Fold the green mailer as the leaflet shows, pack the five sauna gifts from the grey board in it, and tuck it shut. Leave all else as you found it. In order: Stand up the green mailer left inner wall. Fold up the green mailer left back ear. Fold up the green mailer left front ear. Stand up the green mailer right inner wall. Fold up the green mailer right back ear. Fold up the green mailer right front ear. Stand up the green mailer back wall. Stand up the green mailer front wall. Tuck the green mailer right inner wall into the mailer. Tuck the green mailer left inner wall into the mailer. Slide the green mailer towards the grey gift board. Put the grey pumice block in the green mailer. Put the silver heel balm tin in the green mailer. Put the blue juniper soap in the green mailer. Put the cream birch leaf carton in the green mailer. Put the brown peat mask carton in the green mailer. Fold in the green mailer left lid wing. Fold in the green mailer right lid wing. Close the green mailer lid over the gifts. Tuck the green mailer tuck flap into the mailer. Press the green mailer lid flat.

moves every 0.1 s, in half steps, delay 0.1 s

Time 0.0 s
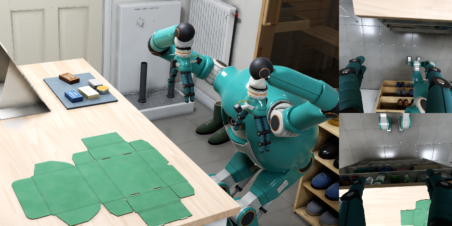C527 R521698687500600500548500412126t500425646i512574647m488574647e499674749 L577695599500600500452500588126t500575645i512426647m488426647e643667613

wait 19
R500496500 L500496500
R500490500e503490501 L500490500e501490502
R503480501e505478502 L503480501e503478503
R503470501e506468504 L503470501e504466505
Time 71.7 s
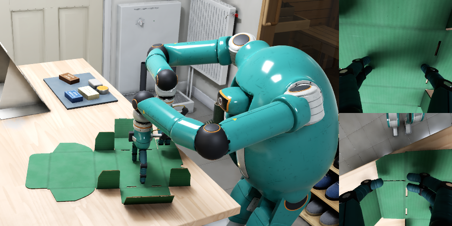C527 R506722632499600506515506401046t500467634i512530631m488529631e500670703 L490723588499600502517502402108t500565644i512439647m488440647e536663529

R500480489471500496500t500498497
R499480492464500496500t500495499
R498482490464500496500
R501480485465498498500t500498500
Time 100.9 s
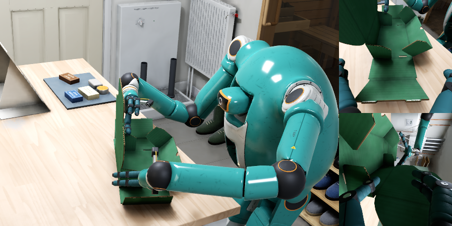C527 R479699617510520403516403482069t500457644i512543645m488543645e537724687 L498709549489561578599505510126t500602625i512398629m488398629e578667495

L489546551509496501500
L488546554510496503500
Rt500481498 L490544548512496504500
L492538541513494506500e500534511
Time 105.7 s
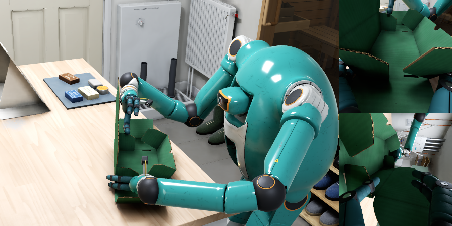C527 R478699618509521403517403481069t500457644i512543645m488543645e537724688 L491723569486547587599503514126t500593634i512402632m488408635e571683503

L505500502
L505500502t500496502i500502501m500502501
L507500502t500497502m500503501
L507500502m500504502
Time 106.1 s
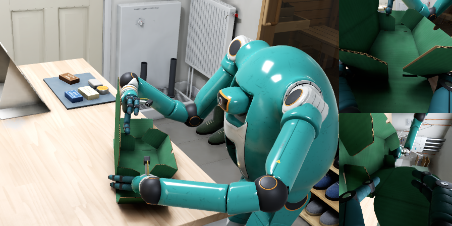C527 R478699618509521403517403481069t500457644i512543645m488543645e537724688 L493723570486547587599503514126t500591635i512402632m488408635e572683503

L504500500
Lt500498502i500503503m500506504
L500500500t500497502i500504503m500507504
Lt500496502i500505503m500508504
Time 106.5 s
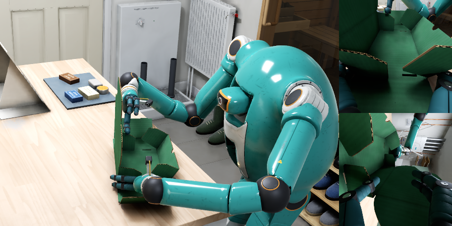C527 R478699618509521403517403481069t500457644i512543645m488543645e537724688 L494723570486547587599503515126t500590636i512402632m488408635e573683502

Lt500494503i500506504m500508505
L501500502m500509505
L503500501t500494503i500505503m500509505
L504500500t500494503m500510505
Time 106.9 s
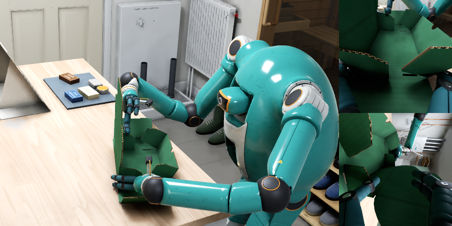C527 R478699618509521403517403481069t500457644i512543645m488543645e537724688 L494723570485547587599503515126t500588637i512405633m488410636e574682502

Lt500494504i500506504m500511506
L503500501t500494504m500511506
L505500502t500493504i500506504m500512506
Lt500491504i500507504m500513506
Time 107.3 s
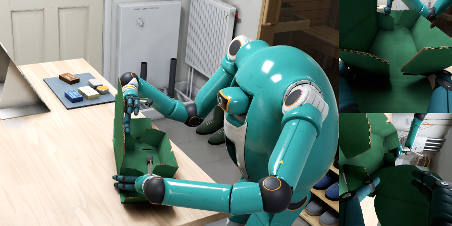C527 R478699618509521403517403481069t500457644i512543645m488543645e537724688 L495723570485547587599502516126t500586638i512407634m488411637e574682501

L503500503t500491504i500508504m500514507
Lt500491505i500508505m500515508
Lt500490505i500508505m500517508
L501500502t500489505i500508505m500517508
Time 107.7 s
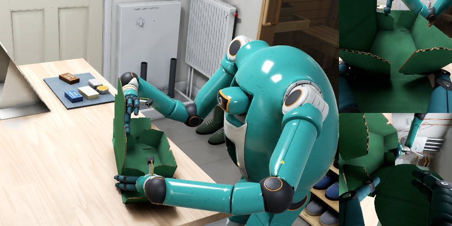C527 R478699618509521403517403481069t500457644i512543645m488543645e537724688 L495723570485547587599502516126t500584639i512409636m488413638e575682501

Lt500487506i500510505m500519509
Lt500487506i500510505m500520509
Lt500487506i500510505m500521509
L501500504t500487506
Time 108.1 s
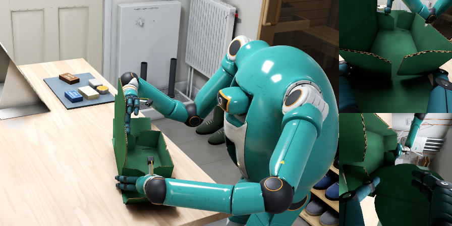C527 R479699618509521403517403481069t500457644i512543645m488543645e537724688 L495723570485547587599502516126t500581641i512412637m488415639e575682501

Lt500486505i500509504m500522508
Li500509505m500523509
Lt500483506i500512505m500525509
Lt500483506i500512505m500526509
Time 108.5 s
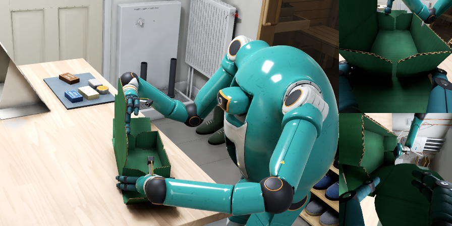C527 R479699618509521403517403481069t500457644i512543645m488543645e537724688 L495723570485547587599501517126t500579642i512414638m488416640e575682501

Lt500483506i500512505m500527509
Lt500482507m500528510
R499512496
R499492496
R500470500502500499500
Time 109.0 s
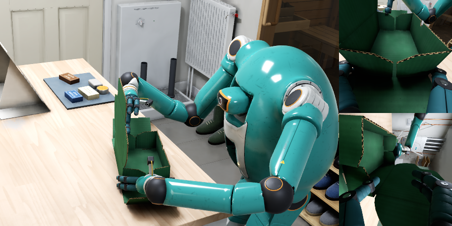C527 R479699618509521403517403481069t500457644i512543645m488543645e537724688 L495723570485547587599501517126t500580642i512416638m488417640e575682501

R502462516508500499500t500489499
R507466536515500499500t500502500
R512482555523500500500t500511501
R515496567532500501500t500513501e478476566
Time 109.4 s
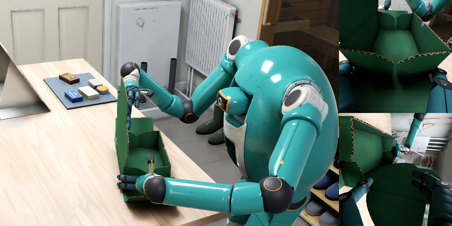C527 R479692622509528404516405474084t500442643i512543645m488543645e532721691 L495723570486547587599502515126t500581641i512417639m488418641e575682501

R516502571535500502500t500510500e479466591
R516504571534500500500e482454607
R516504566532500499500e488446605
R514504555528500500500e493448588
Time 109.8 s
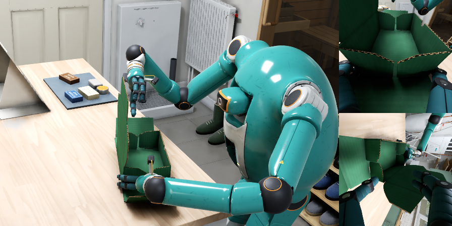C527 R482692637508551414517414451071t500455644i512543645m488543645e528714710 L495723570486547587599503515126t500581641i512417639m488418641e575682501

R507504529517500500500e497468548 Lt500480507i500508504m500528509
R501502508e499490513
hold
hold
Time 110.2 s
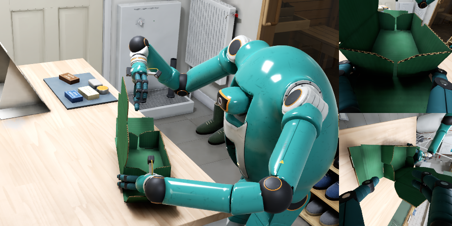C527 R484693645507562422517422440070t500456644i512543645m488543645e527706722 L495723570486547587599503515126t500581641i512417639m488418641e575682501

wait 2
R502502499
hold
R503500501
hold
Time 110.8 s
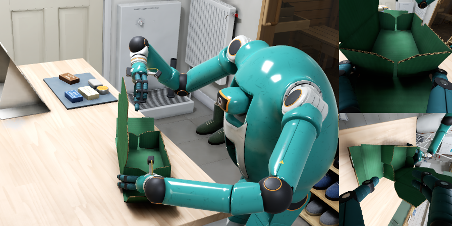C527 R484693645508562422517422440070t500456644i512543645m488543645e527707722 L495723570486547587599502515126t500582641i512417640m488419641e575682501

R500502500 Li500507503m500528509
hold
R502510516502500499500
R505522543504502500500
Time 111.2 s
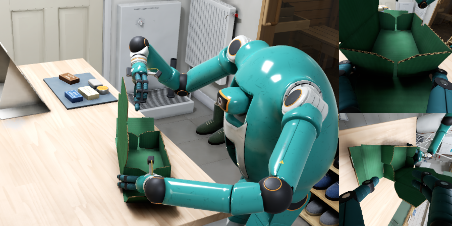C527 R484693645508562422517422440070t500456644i512543645m488543645e527707722 L495723570486547587599502515126t500582641i512417639m488419641e575682501

R507542557504504500500
R505564560504504500500
R505582541
R504590509498502501500 Li500506503m500529509
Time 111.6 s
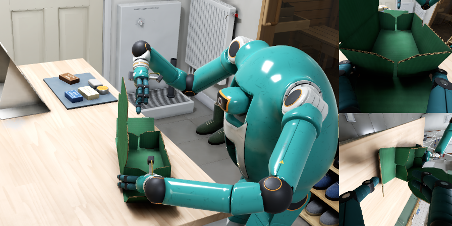C527 R485702656506564423516424437070t500456644i512543645m488543645e535709729 L495723570486547587599502515126t500582641i512417640m488419642e575682501

R505574473
R506540442497500499500
R508512435
R507502444e490512467
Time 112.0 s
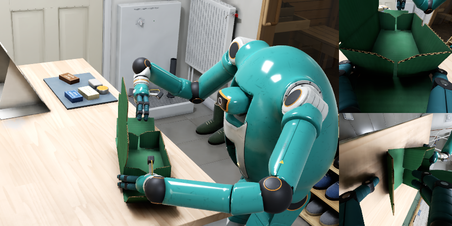C527 R487717650506563422515422439070t500456644i512543645m488543645e542716726 L495723570486547587599502515126t500582641i512417640m488419642e575682501

R507492455e487510471
R507480461497500499500
R504464466494500500500
R504448471491498499500 Li500505502m500530509
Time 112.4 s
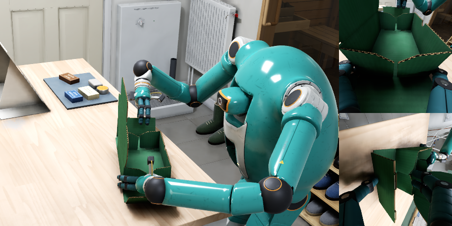C527 R488714641506562422515422439073t500453644i512543645m488543645e539718720 L495723570486547587599502515126t500582641i512417640m488419642e575682501

R506444470489498498500t500504501
R506446464489498498500t500506501
R506452453489498500500t500508501
R509462443491498499500t500509501
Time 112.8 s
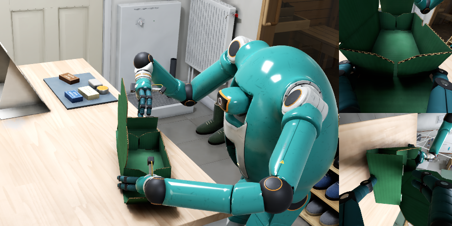C527 R489702634506558419515419444074t500452644i512543645m488543645e534715717 L495723569486547587599502515126t500582641i512417639m488419642e575682501

R507474440491500499500t500507500
R507484444491500499500
R506492459t500499500
R504498482e501506480
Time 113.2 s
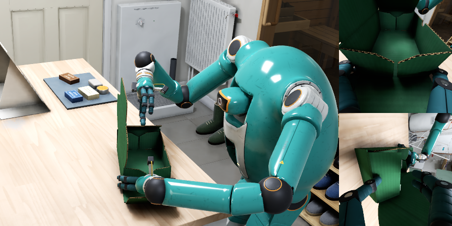C527 R491696622507554416515416447065t500461644i512543645m488543645e529715710 L495723570486547587599502515126t500582641i512417639m488419642e575682501

R500500496497500499500t500497501
Rt500496501
R500502500t500496499i500499499m500499499 Li500504502m500531509
R498514501509500501500t500502494i500491488m500491488
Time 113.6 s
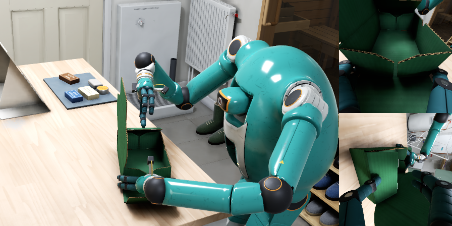C527 R491696621507553416515416448066t500460644i512543645m488543645e529715707 L495723570486547587599502515126t500582641i512417639m488419642e575682501

R494532502523500504500t500507487i500488485m500488485
R493544505534502506500t500507489i500494493m500494493
R491548505537502507500t500503497i500499502m500499502
R494542502536502510500t500505500i500495503m500495503
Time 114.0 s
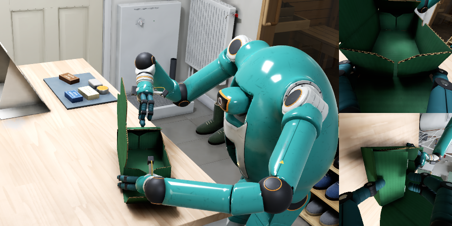C527 R490703622504568427517427434043t500473631i512533634m488533634e526712708 L495723570486547587599502515126t500582641i512417639m488419642e575682501

R495532498535504515500t500507500i500487498m500487498
R497528493534506517500i500486496m500486496
R500522489533506520500t500486503i500502494m500502494e468466495 Li500503501
R501520487531506520500t500480505i500507495e464458494
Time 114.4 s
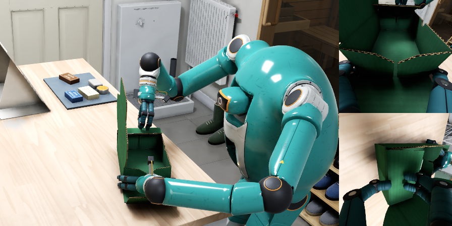C527 R489708623493584447522449417021t500484625i512523634m488522634e519706707 L495723570486547587599502515126t500582641i512417639m488419642e575682501

R502522489531508520500t500478504i500510495e462450495
R502518493530510518500t500491501i500508498e459442494
R502516499530510518500t500500499i500506499e457434488
R504520500530510518500t500504499e459436481
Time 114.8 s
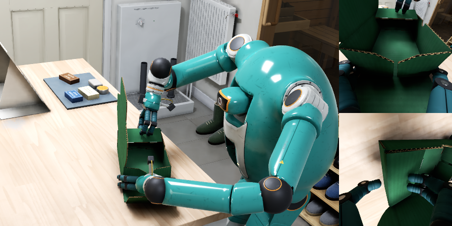C527 R489712621479592466523470407050t500464630i512531628m488530631e511695705 L495723570486547587599502515126t500582641i512417639m488419642e575682501

R503520501530510518500t500504500i500502501e463438471
R500514500523508515500i500500502e476456475
Ri500499502e491480488
R501504502i500497502
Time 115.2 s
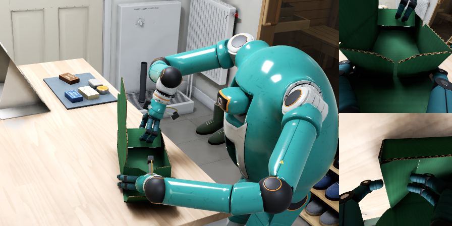C527 R489715622464592487518493402048t500468630i512535628m488530631e503683700 L495723570486547587599502515126t500582641i512417639m488419642e575682501

Ri500497502
Ri500496502
Ri500496502
Ri500496501 Li500502501m500532509
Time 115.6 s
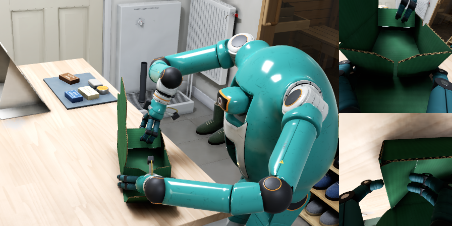C527 R489716622464593488518494402046t500468630i512533631m488530631e503682700 L495723570486547587599502515126t500582641i512417639m488419642e575682501

R498504501501500502500t500507500i500499500m500495500
R499508503504502505500e496492500
R501512504505502507500i500501500m500495500e493486498
R500512504505502509500t500503500m500495500e493486498
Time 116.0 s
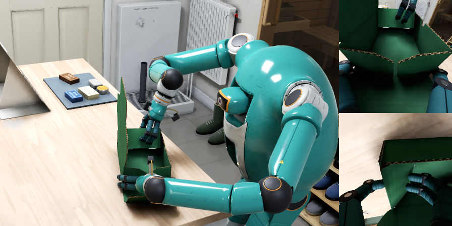C527 R489717622462592489517496402039t500474630i512532631m488527630e503681700 L495723570486547587599502515126t500582641i512417639m488419642e575682501

R500512504505502509500t500502500m500495500e494488496
R500512504505502509500m500495500e496488495
R500514504505504507500m500501500e496488495
R500514504503504507500t500502500m500502500e496488495
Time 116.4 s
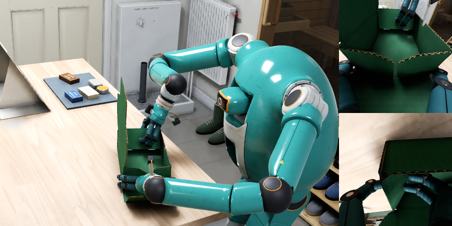C527 R489719623456589494516501401035t500476630i512533631m488522630e501679700 L495723570486547587599502515126t500582641i512417639m488419642e575682501

R500512504503502507500e497492499
R500510504501500508500e500498500
R500510504501500508500t500502500
R500512504500500506500
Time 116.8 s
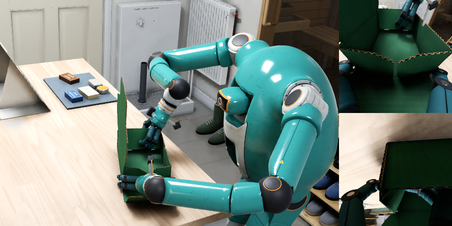C527 R488721624450587495514503401035t500478630i512533631m488526630e501677699 L495723570486547587599502515126t500582641i512417639m488419642e575682501

R501508504498500505500m500500501
R501506504499500503500
R499504503t500496500m500499500
Rt500499498i500497499m500496498 Li500502501m500533509
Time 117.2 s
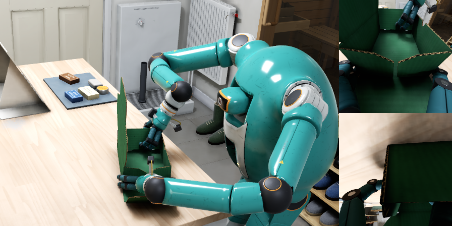C527 R488723624447585494514502401034t500479630i512533631m488528631e501678700 L495723570486547587599502515126t500582641i512417639m488419642e575682501

Rt500505496i500492498m500492497
Rt500512493i500487496m500487495
Rt500512494i500486496m500486495
Rt500509496i500488495m500487495
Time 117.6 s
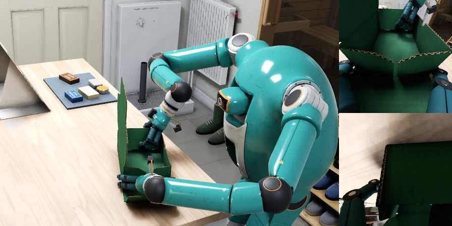C527 R488723624448585494514502401026t500483626i512528630m488524630e501678700 L495723571486547587599502515126t500582641i512416639m488419642e575682501

Rt500508497i500489495
Rt500509497m500489496
Rt500509496i500491497m500489496
Rt500510496i500490497m500488496
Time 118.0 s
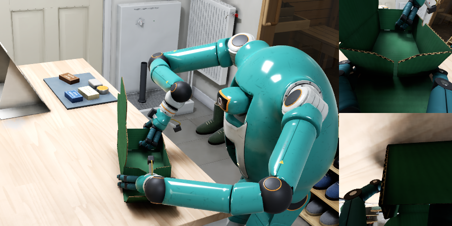C527 R488723625447585495514502401021t500485626i512525629m488521629e501678700 L495723570486547587599502515126t500582641i512416639m488419642e575682501

R500500500t500510495
Rt500511495i500490497m500487495
Rt500511494i500490496m500487494
Ri500490496m500486494
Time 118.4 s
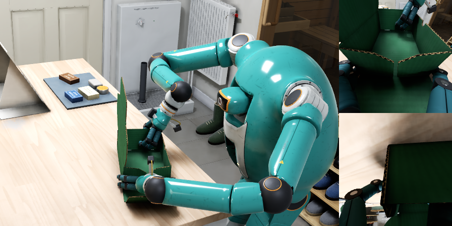C527 R488723625447585495514502401018t500486627i512523630m488520630e501678700 L495723570486547587599502515126t500582641i512416639m488419642e575682501

hold
hold
hold
hold
Rt500512494i500490497m500486493
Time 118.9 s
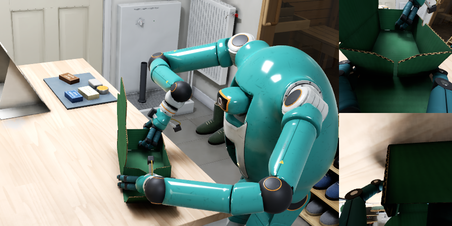C527 R488723625448585494514502401017t500486627i512522630m488519631e501678700 L495723570486547587599502515126t500582641i512416639m488419642e575682501

hold
hold
hold
Lt500484506i500501500m500525508
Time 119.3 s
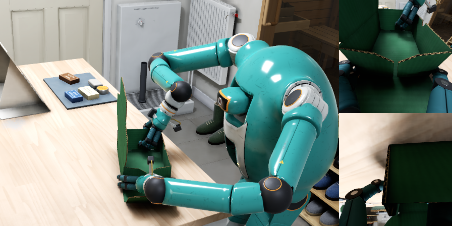C527 R488723625448585494514502401016t500487627i512522630m488519631e501678700 L495723570486547587599502515126t500582641i512416639m488419642e575682501

Lt500495502m500508503
Lt500501500i500499500m500499500
Lt500502499i500497499m500498499
Lt500503498i500496499m500497498
Rt500512493i500490496m500485492 Lt500504497i500495498m500496497
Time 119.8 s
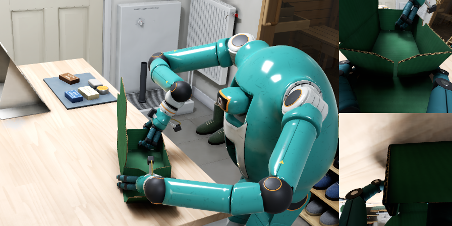C527 R488723625448585494514502401016t500487627i512521630m488519631e501678700 L495723570486547587599502515126t500585640i512415638m488417641e575682501

Lt500516487i500488493m500483489
Lt500516487i500488493m500482489
Li500489493m500486491
hold
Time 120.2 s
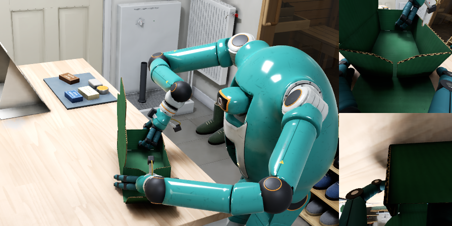C527 R488723625448585494514502401015t500488627i512521630m488518631e501678700 L495723570486547587599502515126t500596630i512404633m488403633e575682501

Li500497498
hold
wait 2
L501500497
L505496490497502503500
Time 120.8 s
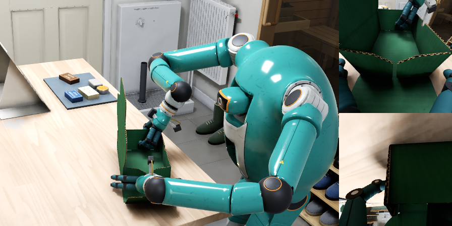C527 R488723625448585494514502401015t500488627i512521630m488518631e501678700 L495723570486547587599502515126t500602626i512398629m488398629e575682501

L511490479494504507500e508478488
L511480468489504504500
L511468460485502501500i500499500
L512458453484500497500
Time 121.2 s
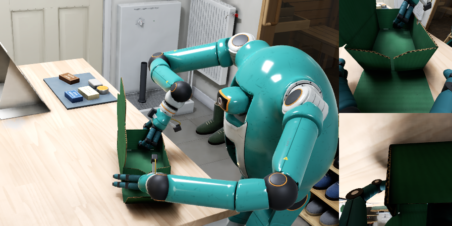C527 R488723625448585494514502401014t500488627i512521630m488518631e501678700 L497720565486552584599506512126t500602626i512398629m488398629e577678499

L513450448486500497500
L512454453490500495500i500501500
L509464462492500496500
L505480479495500498500
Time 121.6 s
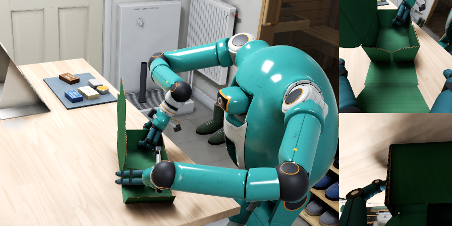C527 R488723625448585494514502401014t500488627i512521630m488518631e501678700 L500711555487559579599505512126t500602626i512397629m488398629e580668495

L502494493
hold
Rt500512493m500484491
hold
hold
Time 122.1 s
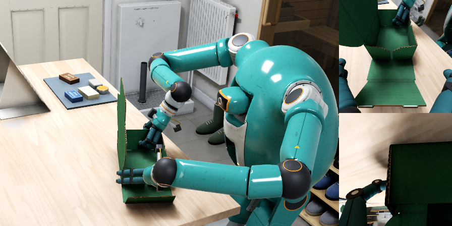C527 R488723625448585494514502401014t500488627i512520630m488518631e501678700 L501709552488561578599504512126t500602626i512399629m488398629e581666494

hold
L501498502
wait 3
Lt500499501i500500501m500501501
Lt500493506i500507505m500508506
Lt500484514i500517512m500518513
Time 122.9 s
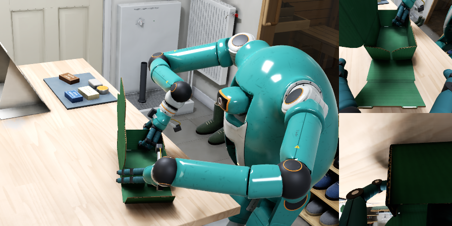C527 R488723625448585495514502401014t500489627i512520630m488518631e501678700 L501708553488561578599504512126t500602626i512399629m488398629e581666494

Lt500477518i500524516m500524516
Lt500479515i500521513m500522513
hold
Lt500493503
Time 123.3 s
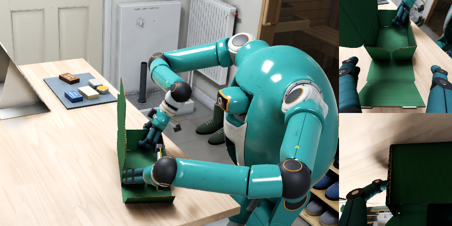C527 R488723625448585495514502401014t500489627i512520630m488518631e501678700 L501708553488561578599504512126t500582642i512418643m488419643e581666494

hold
hold
L504490500493510505500t500492500i500509500m500509500
L508482504486522507500t500488500i500513500m500512500
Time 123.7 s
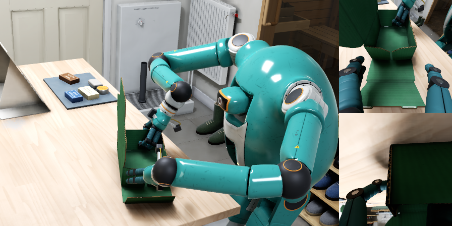C527 R488723625448585495514502401014t500489627i512520630m488518631e501678700 L501708553488561578599504512126t500575646i512425647m488426647e581666494

Ri500492497m500484490 L506476504484528508500t500489500m500511500
L507478506484528508500t500491499i500510499m500510499
L508478505485528510500t500493500i500510500m500511500
L508478505484528508500t500494500i500511500m500511500
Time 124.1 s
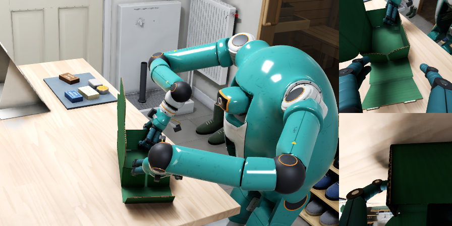C527 R488723625448585495514502401013t500489627i512520631m488518631e501678700 L503704553498570572599511493106t500562646i512439647m488439647e577662495

L508476505484526508500t500494500i500511500m500512500
L507476506484526508500t500494500i500511499m500512498
L505480509484528508500t500493500i500511495m500512494e476478509
L502482512484528508500t500492500i500512490m500512488
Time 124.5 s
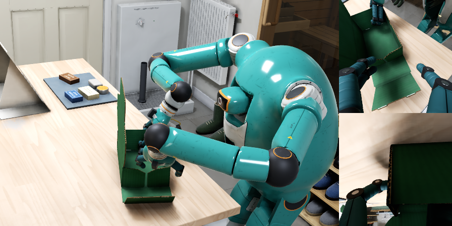C527 R488723625448585495514502401013t500489627i512520631m488518631e501678700 L505700554506577564595515474088t500556646i512450647m488451647e572659497

L498484518486526507500t500491499i500513485m500512486
L494488524486526509500t500491495i500511488m500511489
L490492531484528508500t500491492i500510493m500510495
L486496537484528508500t500491488i500510497m500510498
